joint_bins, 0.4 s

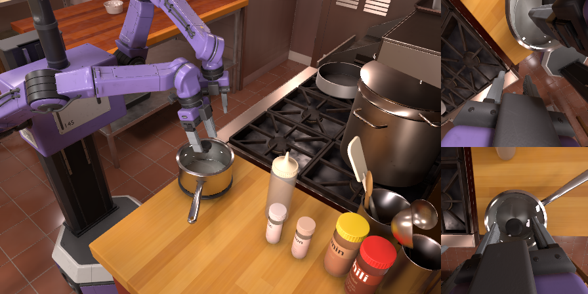R joints 127 -14 64 57 -30 -87 78, 549 141 174, 31 5 -95, 18 -98 0, 70. L joints 170 15 8 104 -2 -76 -15, 483 274 192, 8 7 -99, -76 -63 -11, 42. Torso joints 646. Camera 1093 -447 825, -49 59 -65, 77 64 1

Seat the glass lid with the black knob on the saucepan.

153 164 135 164 139 116 131 190 128 128 128 127 128 128 128 113 128
